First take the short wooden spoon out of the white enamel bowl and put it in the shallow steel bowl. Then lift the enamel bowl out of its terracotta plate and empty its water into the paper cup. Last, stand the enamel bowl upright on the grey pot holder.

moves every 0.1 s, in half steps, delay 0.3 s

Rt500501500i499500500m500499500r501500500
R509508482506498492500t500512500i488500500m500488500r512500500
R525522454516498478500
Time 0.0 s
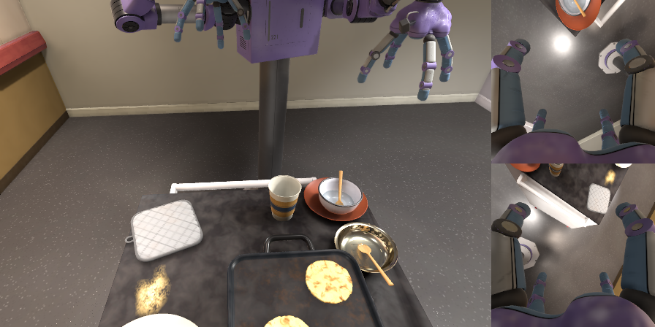C538 R477557486497589454402506517195t500390679i609500679m500609679r391500679 L608574439500600500400500501196t500610679i610500679m500390679r390500679

R540534428523496466500t500510500i489500500m500489500r511500500
R547540416526498456500t500506499i490500499m500490499r510500499
R547540416525500454500t500505500i489500500m500489500r511500500
R545540418525504452500t500505500i489500500m500489500r511500500
R545540425524508450500t500507500i488500500m500488500r512500500
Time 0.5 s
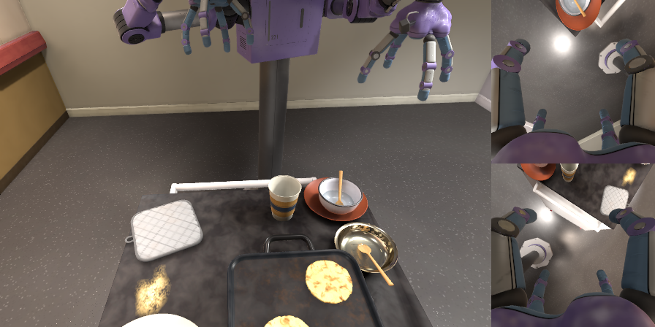C538 R485564473518593468405525517171t500404679i595500679m500595679r405500679 L608574439500600500400500501196t500610679i610500679m500390679r390500679

R543540430525512452500t500508500i489500500m500489500r511500500
R540540435525516452500t500509500i489500500m500489500r511500500
R539542439525516454500t500509500i488500500m500488500r512500500
R533542445523518455500t500509500i488500500m500488500r512500500
R532542450523520455500t500509500i488500500m500488500r512500500
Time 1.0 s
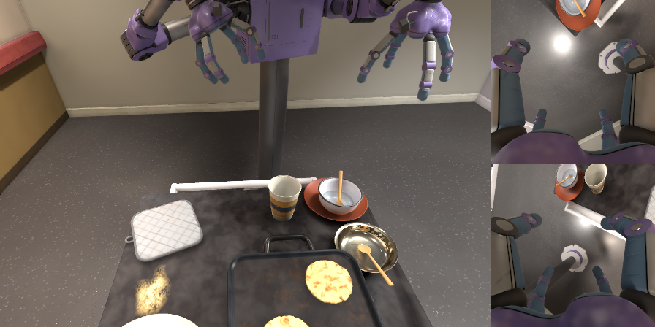C538 R496573457552584486422553532146t500414679i579500679m500579679r421500679 L608574439500600500400500501196t500610679i610500679m500390679r390500679

R529542453526520456500t500509500i488500500m500488500r512500500
R528540457526520456500t500509500i488500500m500488500r512500500
R527540460524522457500t500511500i488500500m500488500r512500500
R522538464522526457500t500512500i488500500m500488500r512500500
R519536467525528459500t500512500i487500500m500487500r513500500
